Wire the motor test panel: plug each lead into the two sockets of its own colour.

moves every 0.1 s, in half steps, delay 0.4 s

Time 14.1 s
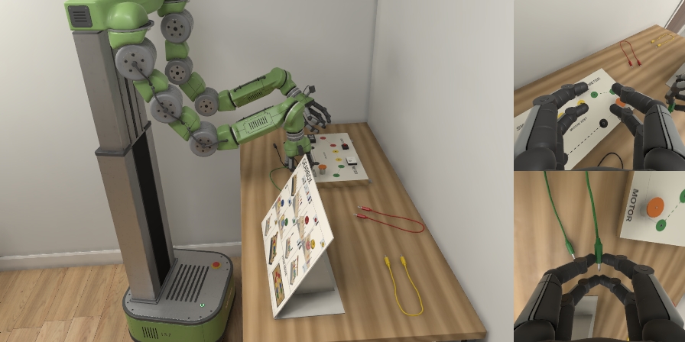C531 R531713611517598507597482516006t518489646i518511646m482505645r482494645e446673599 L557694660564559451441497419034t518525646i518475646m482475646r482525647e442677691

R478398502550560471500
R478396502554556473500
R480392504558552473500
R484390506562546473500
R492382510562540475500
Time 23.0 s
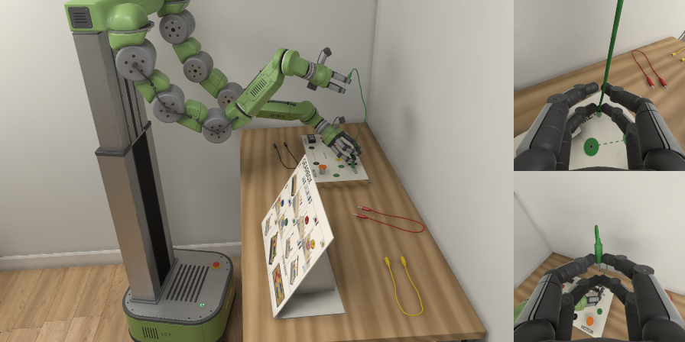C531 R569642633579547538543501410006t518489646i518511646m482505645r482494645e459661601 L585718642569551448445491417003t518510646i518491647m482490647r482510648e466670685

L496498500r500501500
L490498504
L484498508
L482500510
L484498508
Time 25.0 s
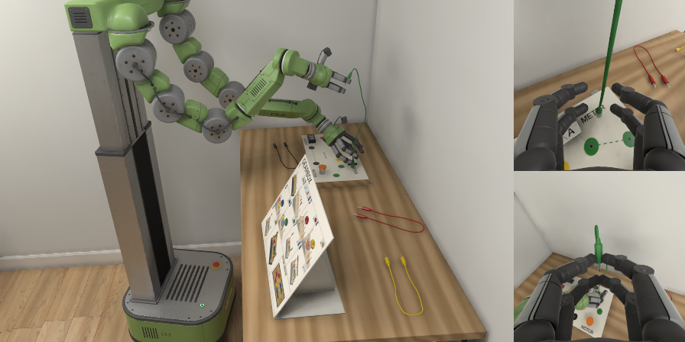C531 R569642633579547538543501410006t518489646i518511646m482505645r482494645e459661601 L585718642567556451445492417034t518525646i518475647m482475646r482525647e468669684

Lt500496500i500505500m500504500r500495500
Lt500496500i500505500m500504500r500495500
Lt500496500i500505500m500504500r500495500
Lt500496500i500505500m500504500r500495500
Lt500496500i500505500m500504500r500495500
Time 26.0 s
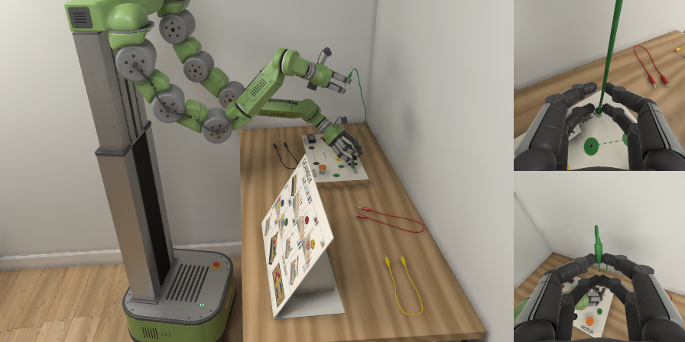C531 R569642633579547538543501410006t518489646i518511646m482505645r482494645e459661601 L585718642567556451445492417007t518512646i518489647m482486646r482511647e468669684

Lt500495498i500507497m500509496r500492496
Lt500501501i500496501m500501500r500502500
Li500497501m500501500
Lr500502501
Lm500502500
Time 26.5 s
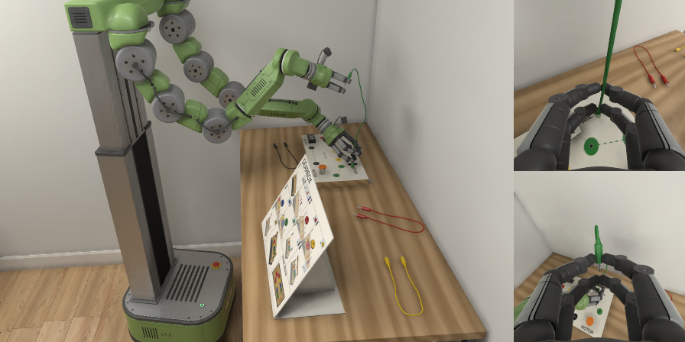C531 R569642633579547538543501410006t518489646i518511646m482505645r482494645e459661601 L585718642567556451445492417000t518509646i518493645m482489647r482508646e468669684

hold
Lm500501500r500499500
hold
Lr500498499
hold
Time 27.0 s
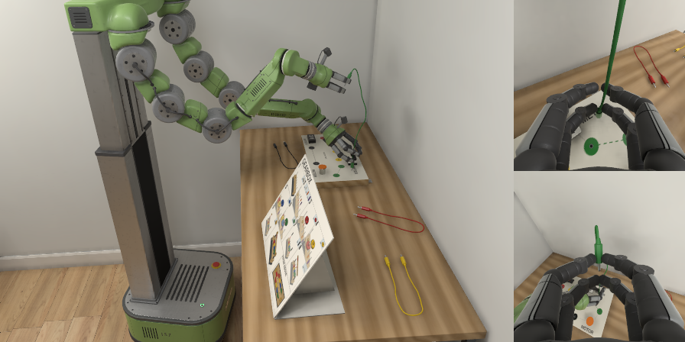C531 R569642633579547538543501410006t518489646i518511646m482505645r482494645e459661601 L585718642567556451445492417003t518510646i518491646m482490647r482511647e468669684

hold
Lr500498500
hold
hold
R492492498 L498488500r500498499
R486484494 L494476496
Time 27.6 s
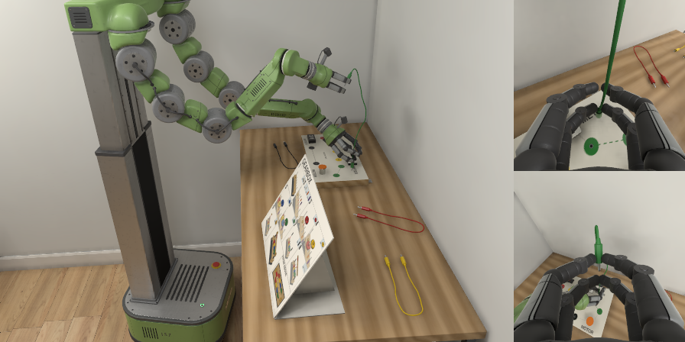C531 R569642633579547538543501410006t518489646i518511646m482505645r482494645e459661601 L585718642567556451445492417003t518510646i518491646m482490647r482510647e468669684

R478474488 L474456482504500500500m500502499r500498499
R470466482 L450442469508498500500
R470468480 L438444463508494498500
R474474482 L440456463508494496500
R484482488 L456474471506494496500
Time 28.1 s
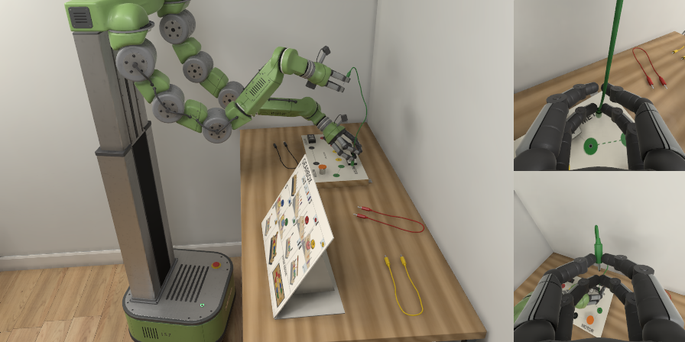C531 R568640632579547538543501410006t518489646i518511646m482505645r482494645e459661601 L585715641567556451445492417003t518510646i518491646m482490647r482510647e467669684

R492490494 L474488482504496498500
L488498492r500498499
L496500498
hold
hold
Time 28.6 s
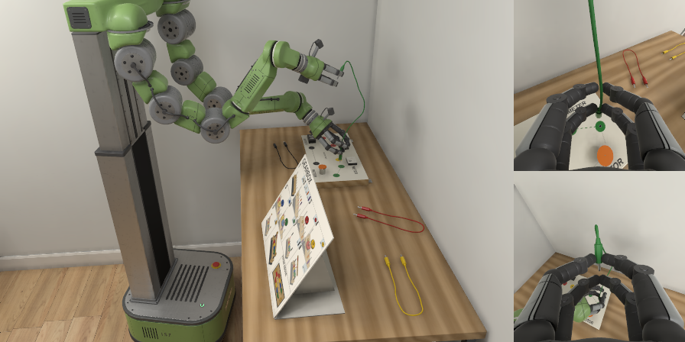C531 R562634628580547538543501410006t518489646i518511646m482505645r482494645e459660599 L572704633570557458449499414003t518510646i518491646m482490647r482510647e454673682

hold
Lm500502499
hold
R496500500 L498498498
hold
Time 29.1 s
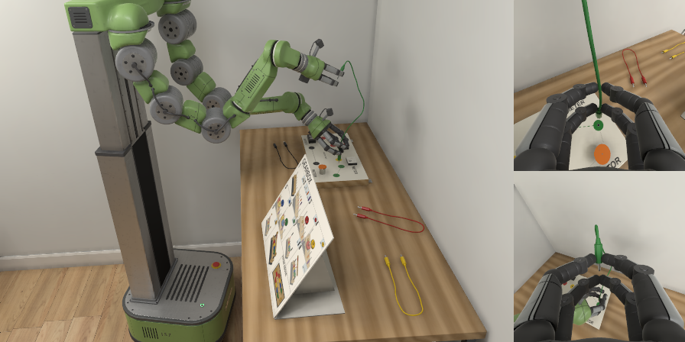C531 R562634628579547538543501410006t518489646i518511646m482505645r482494645e459660599 L571704632570558458449500414003t518510646i518491646m482490647r482510647e453673682

hold
Lm500503499
hold
R498508500 L496510502
R498526500 L492532504500500498500
R496540500 L488548506500500496500
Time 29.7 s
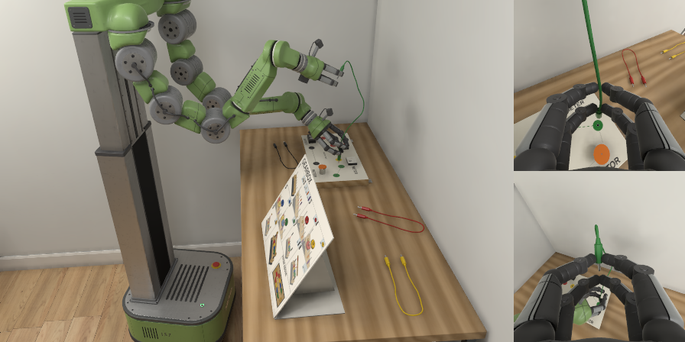C531 R562634628579547538543501410006t518489646i518511646m482505645r482494645e459660599 L571704632570558458449500414003t518510646i518491646m482490646r482510647e453673681

R496538500 L486548508500500496500m500503500
R498532498 L488536506500500496500
R498522498 L494526502
R498516500 L498518500
R498512500 L500514498r500497499
R498512500 L500512498
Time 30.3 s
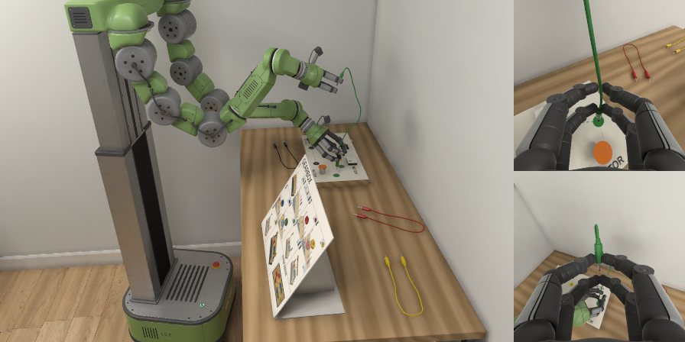C531 R561641628579547538543501410006t518489646i518511646m482505645r482494645e455664599 L569712633571556458449500414003t518510646i518491646m482490647r482510647e450675682

R496512500 L500514500m500502498
R496508500 L498512500
hold
L496502500
hold
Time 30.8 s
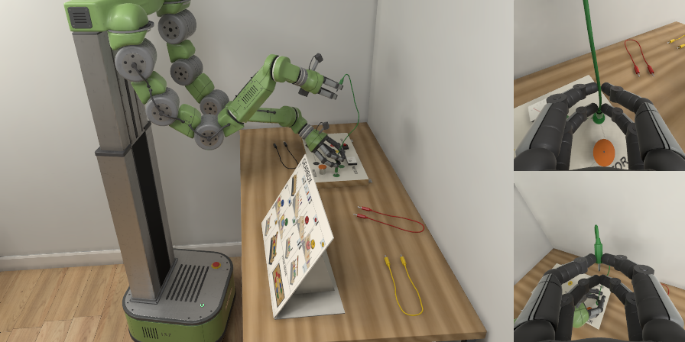C531 R562646628579547538543501410006t518489646i518511646m482505645r482494645e453666599 L569718633572556458449501414003t518510646i518491646m482491647r482510647e450676682

hold
R498500500
hold
L496506500
L496512502m500503500r500497500
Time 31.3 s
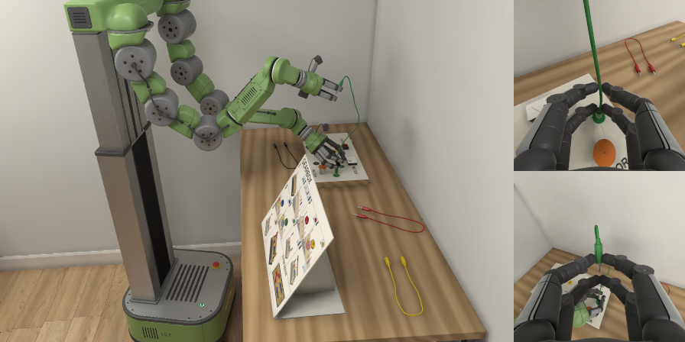C531 R561647628579547538543501410006t518489646i518511646m482505645r482494645e452666599 L569719633572555458449501414003t518510646i518491646m482490646r482510646e450676682

L496516502
L496518502500500500500
L498516500
L494520500
L492522500
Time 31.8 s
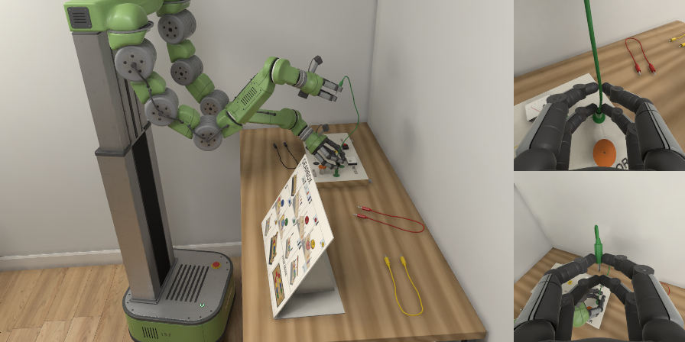C531 R561647628579547538543501410006t518489646i518511646m482505645r482494645e452667599 L569720633572555458449501414003t518510646i518491646m482490647r482509647e450676682

L492524502r500497499
L492524502m500503499
hold
hold
L492526504
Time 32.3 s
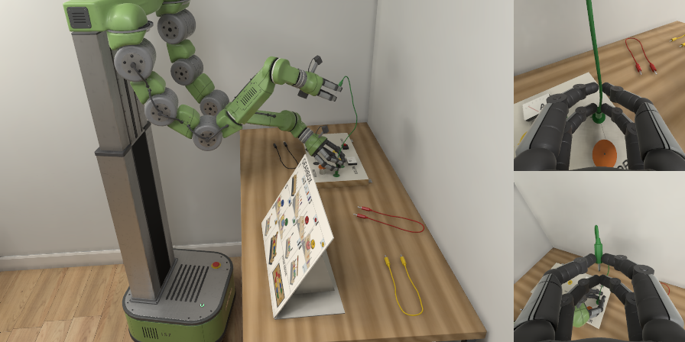C531 R561647628579547538543501410006t518489646i518511646m482505645r482494645e452667599 L569721633573554458450501414003t518510646i518491646m482490647r482509647e450676682

L490528504
L490528504
hold
Lr500497498
L492520502m500504498r500496498
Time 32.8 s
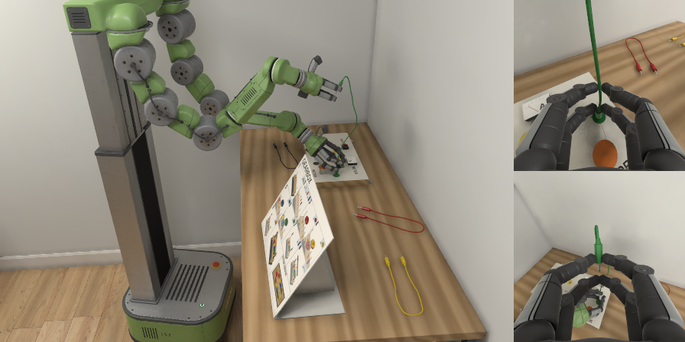C531 R561647628579547538543501410006t518489646i518511646m482505645r482494645e452666598 L569722633573554458449501414003t518510646i518491646m482490647r482510647e451676682

L492518502t500503500i500497500m500501498r500499498
L498498500500500500500t500509500i500491500m500497498r500504498
L502482498498500498500t500512500i500487500m500491498r500510498
L500480498m500490499r500511499
L498488500500500498500t500505500m500492501r500508501
